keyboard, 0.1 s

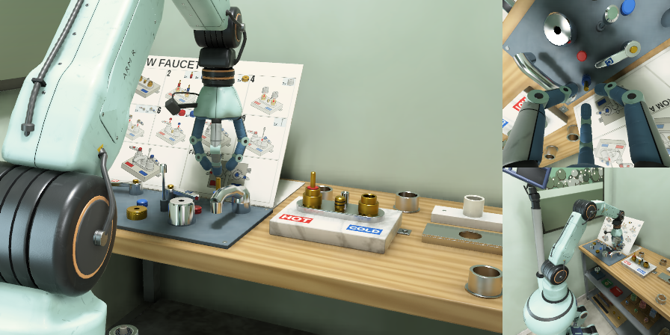R -57 302 1123, 0 100 -1, 4 1 100, 31, tips 0 -23 147, 21 11 146, -20 11 146. Base. Camera 387, 0 26 96, 100 -1 0

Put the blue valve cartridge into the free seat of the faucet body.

> f11
